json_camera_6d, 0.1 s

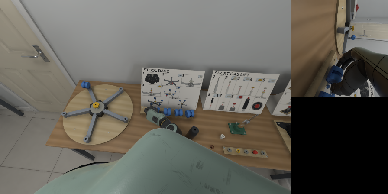R 70 99 897, 21 -31 93, -97 -21 15, 56, tips 19 18 149, 31 93 150, 8 93 150, -13 48 80. Base. Head -61 54. Camera 1625, 0 -58 -81
{"arm": {"position": [0.070, 0.099, 0.897], "rotation": [-0.145, 0.927, 0.346, -0.966, -0.208, 0.153], "gripper": 0.056, "thumb": [0.019, 0.018, 0.149], "index": [0.031, 0.093, 0.150], "middle": [0.008, 0.093, 0.150], "ring": [-0.013, 0.048, 0.080]}, "base": [0.000, 0.000, 0.000], "head": [-1.059, 0.949]}

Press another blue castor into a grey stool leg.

{"arm": {"position": [0.072, 0.099, 0.908], "rotation": [-0.145, 0.927, 0.345, -0.966, -0.208, 0.153], "gripper": 0.048, "thumb": [0.019, 0.022, 0.149], "index": [0.031, 0.088, 0.150], "middle": [0.008, 0.088, 0.150], "ring": [-0.013, 0.048, 0.080]}, "base": [0.000, 0.000, 0.000], "head": [-1.059, 0.949]}
